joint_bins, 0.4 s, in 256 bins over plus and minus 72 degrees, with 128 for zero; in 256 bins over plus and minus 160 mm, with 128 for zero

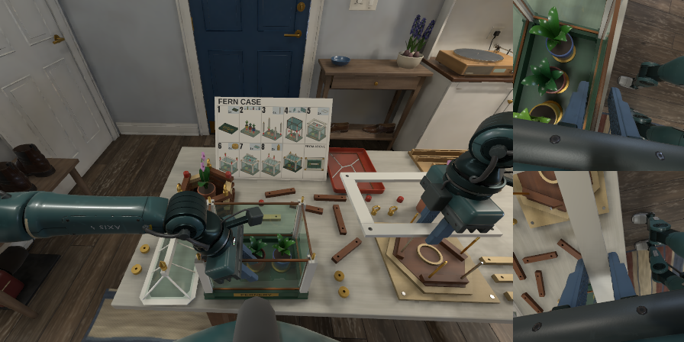R joints 104 75 -110 119 -90 83 -46, 375 -331 245, -1 0 -100, -100 0 1, 26. L joints 70 37 -97 117 -109 52 -9, 349 10 146, 0 -48 -88, -100 0 0, 26. Torso joints 500. Base. Head 0 42. Camera 113 0 634, 74 0 -67, 0 -100 0

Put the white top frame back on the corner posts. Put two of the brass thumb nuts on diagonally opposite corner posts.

127 126 128 130 128 127 132 41 133 129 132 133 133 133 131 92 128 128 128 128 128 128
